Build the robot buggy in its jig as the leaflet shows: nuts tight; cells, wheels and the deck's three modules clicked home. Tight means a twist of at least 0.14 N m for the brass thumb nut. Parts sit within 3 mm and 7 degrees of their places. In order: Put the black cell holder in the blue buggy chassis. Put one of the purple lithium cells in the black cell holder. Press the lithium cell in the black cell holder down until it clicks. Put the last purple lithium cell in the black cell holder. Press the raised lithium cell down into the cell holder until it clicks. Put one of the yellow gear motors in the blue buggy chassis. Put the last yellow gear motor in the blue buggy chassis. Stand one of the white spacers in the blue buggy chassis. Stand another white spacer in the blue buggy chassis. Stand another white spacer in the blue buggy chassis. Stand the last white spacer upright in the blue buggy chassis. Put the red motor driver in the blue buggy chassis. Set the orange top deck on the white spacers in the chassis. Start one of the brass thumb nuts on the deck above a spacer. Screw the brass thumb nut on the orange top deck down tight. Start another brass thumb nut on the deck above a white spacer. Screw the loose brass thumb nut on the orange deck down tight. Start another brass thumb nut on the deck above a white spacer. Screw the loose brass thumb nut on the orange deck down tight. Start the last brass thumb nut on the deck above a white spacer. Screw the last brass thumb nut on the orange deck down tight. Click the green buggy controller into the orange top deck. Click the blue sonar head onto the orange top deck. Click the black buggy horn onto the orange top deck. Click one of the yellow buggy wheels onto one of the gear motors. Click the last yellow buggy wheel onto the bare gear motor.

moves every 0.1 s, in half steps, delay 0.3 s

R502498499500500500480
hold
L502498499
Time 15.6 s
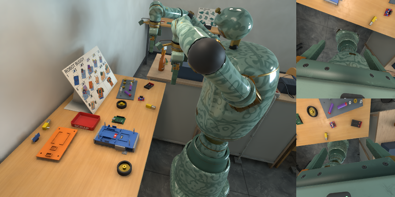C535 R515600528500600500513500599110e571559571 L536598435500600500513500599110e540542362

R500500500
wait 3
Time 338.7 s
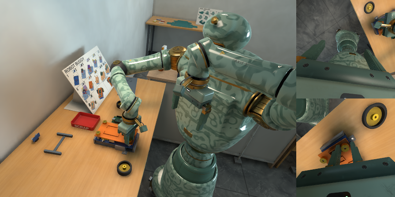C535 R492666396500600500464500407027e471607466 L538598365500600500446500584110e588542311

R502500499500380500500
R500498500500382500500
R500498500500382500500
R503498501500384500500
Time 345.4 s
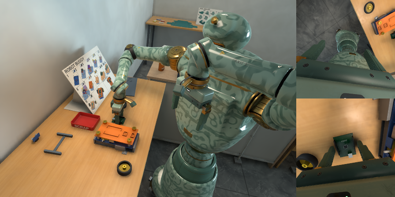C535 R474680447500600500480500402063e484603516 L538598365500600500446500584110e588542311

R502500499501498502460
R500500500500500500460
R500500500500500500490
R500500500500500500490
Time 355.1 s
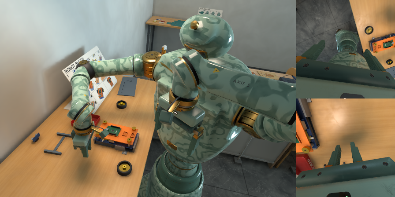C535 R450660371500600500495500400028e434602442 L524598339500600500431500572110e583542296

hold
hold
hold
R488498507500510500500
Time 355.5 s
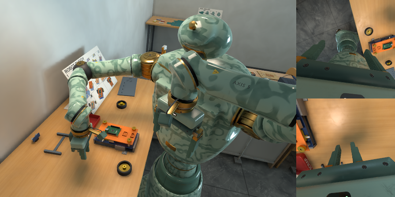C535 R449660370500600500496500400028e434602441 L523598338500600500431500572110e583542295

R470496517500522500500
R443498529500540500500
R418502542500556500500
R399508550500568500500
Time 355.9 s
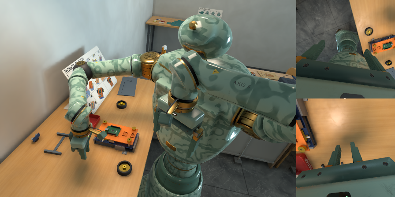C535 R447660371500600500491500400028e434602443 L523598338500600500431500572110e583542295

R395514554500574500500
R395516554501576502500
R395518554501576502500
R393520555501576502500
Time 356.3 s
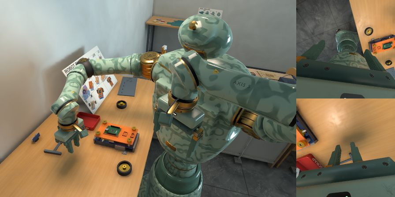C535 R430661379500600500451500413028e434602453 L523598338500600500431500572110e583542295

R393520555498576501500
R392520553498576501500
R392520553501576502500
R398518550501572502500
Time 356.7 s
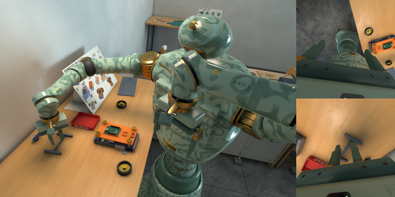C535 R407665390500600500413501451028e435604458 L523598338500600500431500572110e583542295

R407514546501566502500
R434508533501548502500
R457504521501530502500
R479500507499514503500
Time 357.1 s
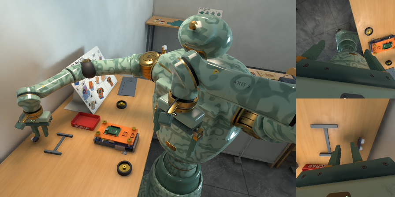C535 R383670403501600500400501508028e435606453 L523598338500600500431500572110e583542295

hold
R500498500
hold
R502500499
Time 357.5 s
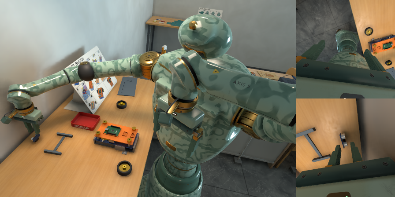C535 R377670405500600500403500522028e435606449 L523598338500600500431500572110e583542295

R503504492
R504510485502498499500
R503524488
R503534492500498500500
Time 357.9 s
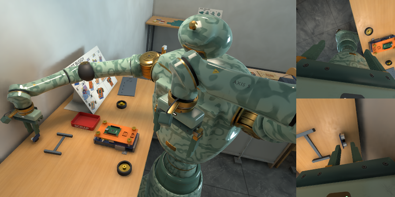C535 R377671405500600500403500522028e435606449 L523598338500600500431500572110e583542295

R502532499
R500520500
R500510500
hold
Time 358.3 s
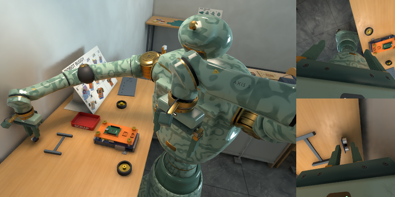C535 R378676403500600500402500521028e435609446 L523598338500600500431500572110e583542295

hold
R501498502500500500472
hold
hold
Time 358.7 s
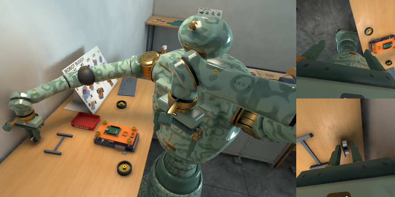C535 R378678403500600500402500521028e435610445 L523598338500600500431500572110e583542295

hold
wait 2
R500492500
R504482498500496500500
R514464496500484500500
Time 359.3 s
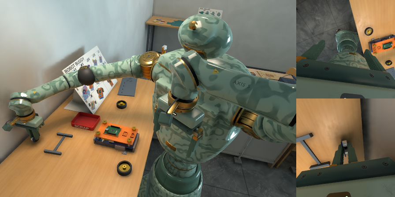C535 R378678403500600500402500521013e435610445 L523598338500600500431500572110e583542295

R529452492500468500500
R550450485500444500500
R571456478500424500500
R583464475500414500500
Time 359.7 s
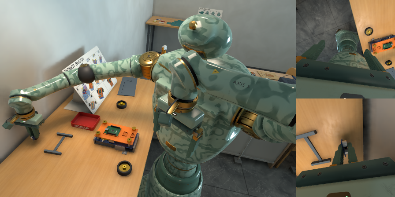C535 R381672402500600500400500509013e435607450 L523598338500600500431500572110e583542295

R587470474501412497500
R588476471501410497500
R590480470501410497500
R590482470499410498500
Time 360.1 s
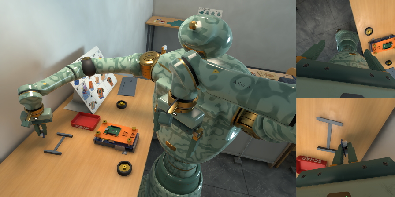C535 R396664397499600500412499453013e435603459 L523598338500600500431500572110e583542295

R589486473499412498500
R590486470499410498500
R590488470502412499500
R591488470502410499500
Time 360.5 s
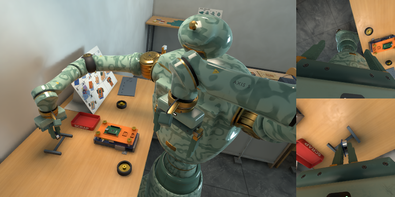C535 R415660391499600500458499409013e435600461 L523598338500600500431500572110e583542295

R590490470500410500500
R588492471499412498500
R590492470499412498500e493486464
R590494472501412497500
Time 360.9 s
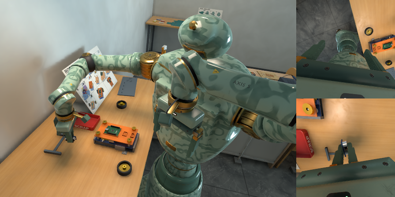C535 R433658385499600500522500402013e434599458 L523598338500600500431500572110e583542295

R590494472500412500500
R586496472500416500500
R579496475500424500500
R559496481501442497500
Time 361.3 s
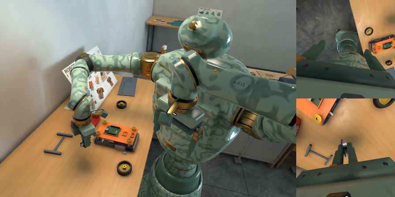C535 R452657379500600500576500435013e433596449 L523598338500600500431500572110e583542295

R538498488499462498500
R517498495499482498500
hold
R502500499500500500500
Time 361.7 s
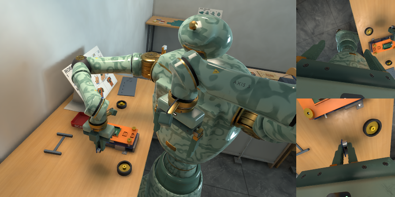C535 R465656375500600500596500473013e433595440 L523598338500600500431500572110e583542295

R500500500
B499500500
B492500500
B478500500
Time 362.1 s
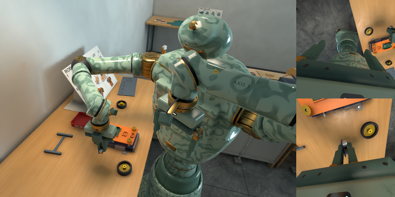C535 R466656375500600500597500476013e433595440 L523598338500600500431500572110e583542295

B462501500
B450501500
B443501500
B441501500
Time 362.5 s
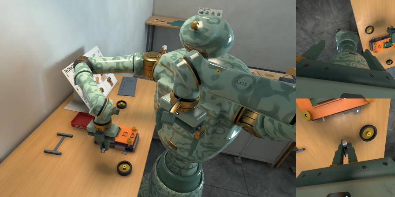C535 R473657382501600500597499476013e439595445 L531598345500600500431500572110e589542301

B445502500
B454501500
B466501500
B481500500
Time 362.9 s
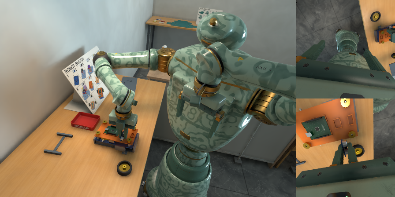C535 R491656398500600500597500476013e456595462 L549598361500600500431500572110e606542317

R497502497
hold
hold
hold
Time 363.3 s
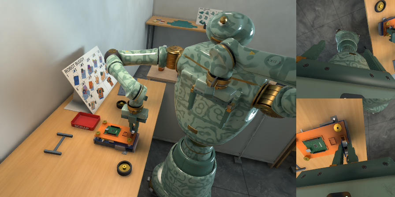C535 R496656403500600500597500476013e463595468 L554598366500600500431500572110e614542324

hold
hold
hold
R501512502
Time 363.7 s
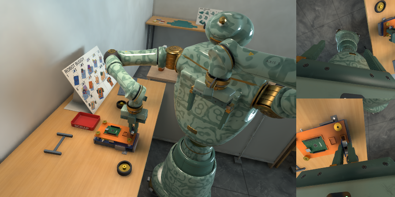C535 R496656403500600500597500476013e463595468 L554598366500600500431500572110e613542323

R502520506
R502516506
R501506502
hold
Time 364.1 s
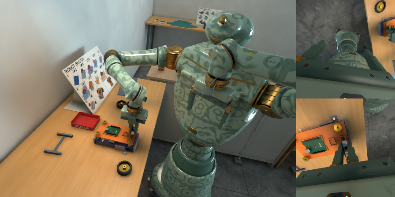C535 R496659403500600500597500476013e463597468 L554598366500600500431500572110e613542323

hold
R501500502
R501500506
R498502510501498502500
R498502510
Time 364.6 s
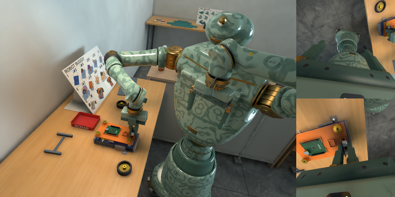C535 R496659403500600500597500476013e463597468 L554598366500600500431500572110e613542323

hold
R501502502
R501504502
hold
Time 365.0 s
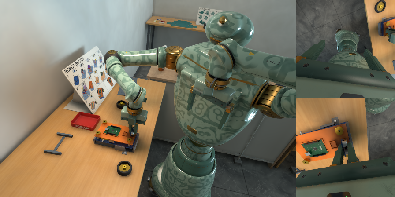C535 R496660405500600500597500477013e463597470 L554598366500600500431500572110e613542323

R501502502
R501502502
R501502502
R501502502
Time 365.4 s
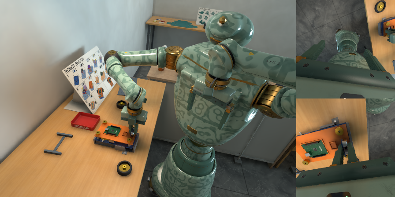C535 R496661405500600500597500477013e463597470 L554598366500600500431500572110e613542323

R501502502
R500504500
R500506500
R502508499
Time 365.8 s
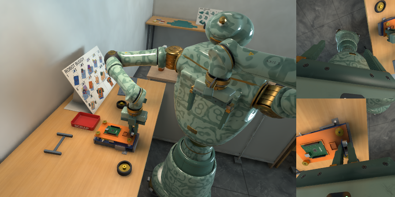C535 R496661406500600500597500477013e463598470 L554598366500600500431500572110e613542323

R502510499
R500510500
R501514502
R501518502
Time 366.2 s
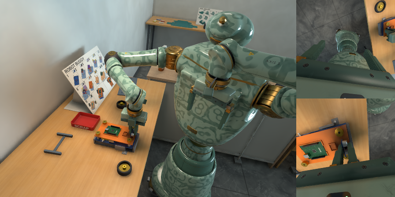C535 R496663405499600500597501477013e463598470 L554598366500600500431500572110e613542323

R501522502
R498526501
R498528501
R498532501
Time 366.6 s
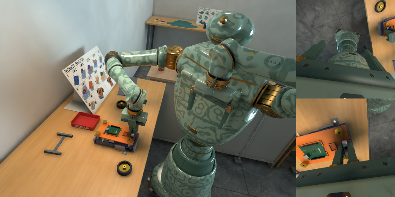C535 R496663405499600500597501477013e463599470 L554598366500600500431500572110e613542323

R497500499
hold
hold
hold
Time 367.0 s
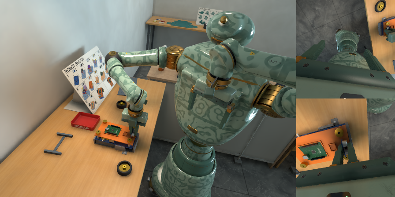C535 R496663405499600500597501477013e463599470 L554598366500600500431500572110e613542323

hold
hold
R500500500500500500500
hold
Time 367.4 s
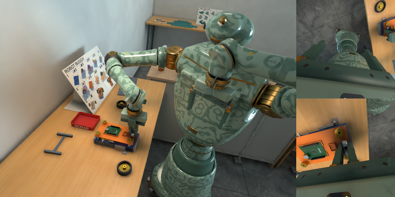C535 R496663405500600500597500477013e463599470 L554598366500600500431500572110e613542324

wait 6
R500500500500500500510
R500500500500500500509
hold
hold
R501498502
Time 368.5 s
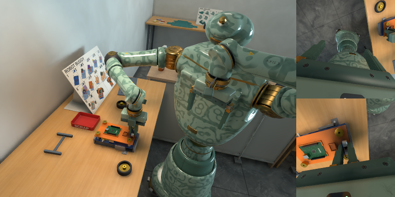C535 R496663405501600500597499477022e463599470 L554598366500600500431500572110e613542323

R501492502
R500484500501500502500
R500460500
R502434499
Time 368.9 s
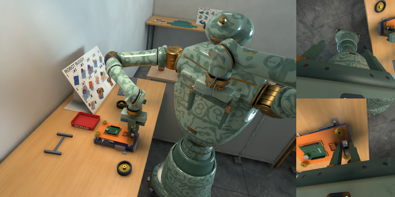C535 R496662405501600500597499477022e463598470 L554598366500600500431500572110e613542323

R502402499
R499386507500500500512
R488400544500496500500
R476428586502494499500
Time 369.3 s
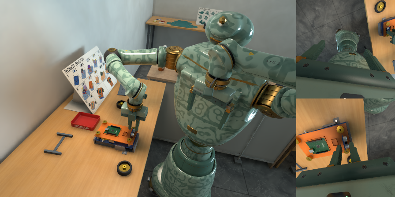C535 R496649405500600500597500476022e463592470 L554598366500600500431500572110e613542323

R469458616502492499500
R464476629502492499500
R463486633502490499500
R464488635502490499500
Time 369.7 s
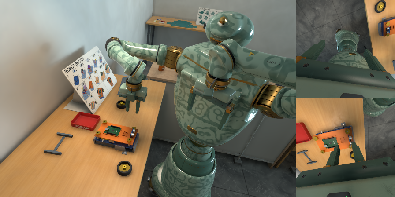C535 R490633423500600500598500481034e464583487 L554598366500600500431500572110e613542323

R463492638502490499500
R464494635503492501500
R464496635503492501500
R463496633503490501500
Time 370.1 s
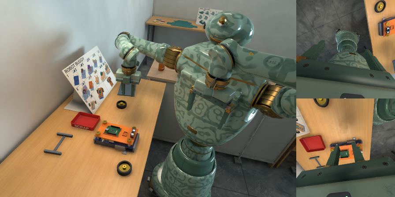C535 R483631447500600499599500487034e479586519 L554598366500600500431500572110e613542323

R462498636503490501500e620522581
R462498636503490501500e614514564
R462498636503492501500e605496547
R462500636504492498500e591484535
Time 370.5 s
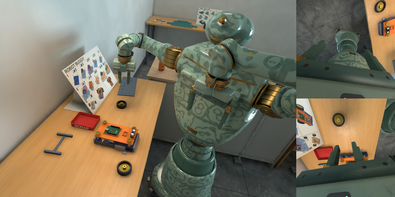C535 R475630478500600499600500494034e503592541 L554598366500600500431500572110e613542323

R461502638504490500500e577478523
R461502637503490501500e564478516
R463502638503490501500e548476510
R463502638503492501500e533478506
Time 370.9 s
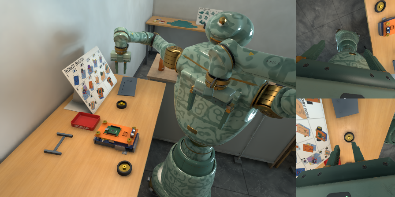C535 R468630502500600499600500500034e522590548 L554598366500600500431500572110e613542323

R462504636503492501500e516478502
R461508638503490501500e502480499
R463508638503490501500e490482498
R463510638503490501500e472486495
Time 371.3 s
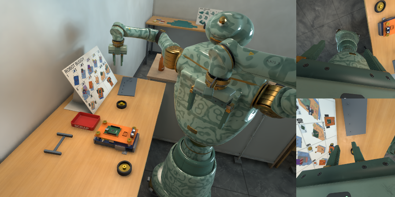C535 R460630530500600499600500506034e529586550 L554598366500600500431500572110e613542323

R462514636503490501500e459490491
R463520633504492500500e444496487
R470540617504492500500e441512484
R476566595503492501500
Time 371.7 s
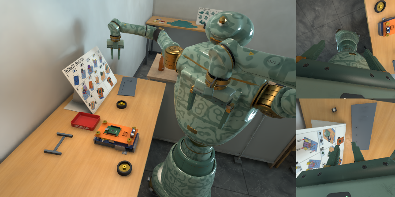C535 R452633557500600498599500514034e524583549 L554598366500600500431500572110e613542323

R488600558
R497624523
R501632506e491566493
R500624500e484566487 Le502500499
